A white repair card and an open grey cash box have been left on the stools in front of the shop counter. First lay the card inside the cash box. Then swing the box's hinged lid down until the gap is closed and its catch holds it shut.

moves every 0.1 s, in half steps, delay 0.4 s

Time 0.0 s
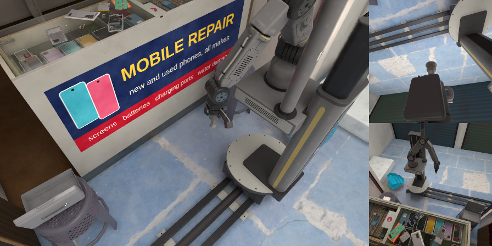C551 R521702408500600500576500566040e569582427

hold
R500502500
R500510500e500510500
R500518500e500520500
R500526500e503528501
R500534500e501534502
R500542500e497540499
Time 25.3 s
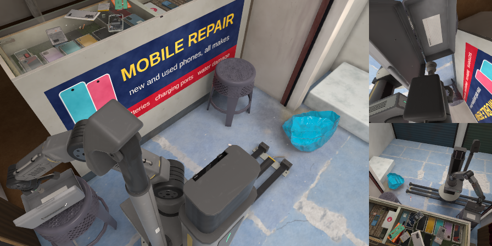C551 R344741358484597520443475578040e428646352

R545546440527502520500
R524570463524502517500e485528429
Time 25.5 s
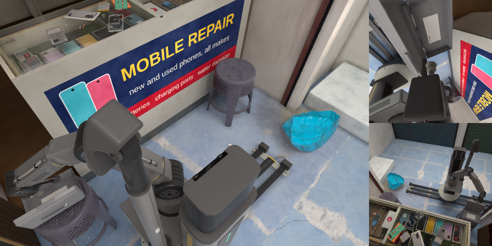C551 R349735350478593529445464575040e435642346

R506582489521500515500e469542426
R492580512518500514500
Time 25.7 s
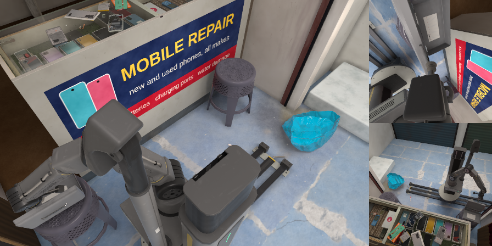C551 R356735342471588538448452571040e439641340

R483568524515500511460
R480540527515500511500
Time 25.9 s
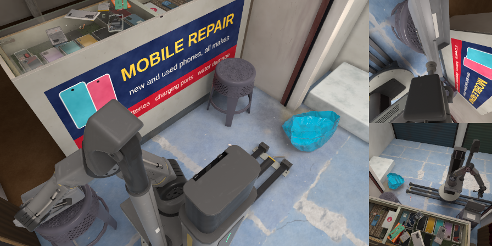C551 R360741336465581547452442566040e438644332

R480510527515500511500
R479494528518500512500
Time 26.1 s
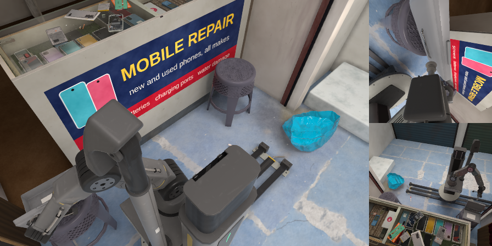C551 R360751336461575553456434561040e433649325

R479488528521500515500
R480486527522500517500
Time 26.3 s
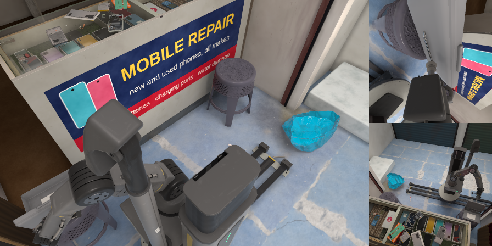C551 R358757339458570557458429557040e430654320

R482488526521500515500
R482490524521500515500
